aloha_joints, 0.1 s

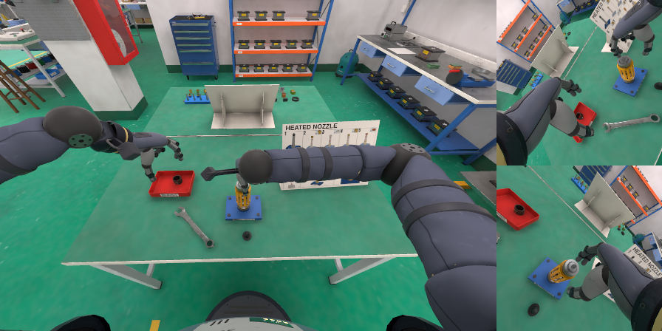R joints 78 21 -89 117 41 -90 86, 468 16 223, 0 0 -100, 99 16 0, 57, tips 15 11 125, 24 83 125, 6 83 125, -10 40 66, -21 40 59. L joints 87 74 -81 127 78 -62 26, 466 239 309, 0 0 -100, -87 49 0, 80, tips 15 1 125, 24 -94 126, 6 -94 125, -10 -41 67, -21 -39 60. Torso joints 776. Base. Head 0 48. Camera 129 0 686, 67 0 -74, 0 -100 0
[1.519, 1.293, -1.413, 2.211, 1.354, -1.078, 0.460, 0.84, 0.015, 0.001, 0.125, 0.024, -0.094, 0.126, 0.006, -0.094, 0.125, -0.010, -0.041, 0.067, -0.021, -0.039, 0.060, 1.357, 0.370, -1.553, 2.045, 0.718, -1.566, 1.500, 0.60, 0.015, 0.011, 0.125, 0.024, 0.083, 0.125, 0.006, 0.083, 0.125, -0.010, 0.040, 0.066, -0.021, 0.040, 0.059, 0.776, 0.000, 0.000, 0.000, 0.001, 0.837]

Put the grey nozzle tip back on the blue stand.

[1.523, 1.292, -1.410, 2.211, 1.357, -1.082, 0.460, 0.84, 0.015, 0.001, 0.125, 0.024, -0.094, 0.126, 0.006, -0.095, 0.125, -0.010, -0.041, 0.067, -0.021, -0.039, 0.059, 1.367, 0.435, -1.562, 2.104, 0.735, -1.449, 1.376, 0.59, 0.014, 0.010, 0.125, 0.024, 0.083, 0.125, 0.006, 0.083, 0.125, -0.010, 0.041, 0.065, -0.021, 0.040, 0.059, 0.774, 0.000, 0.000, 0.000, 0.001, 0.837]
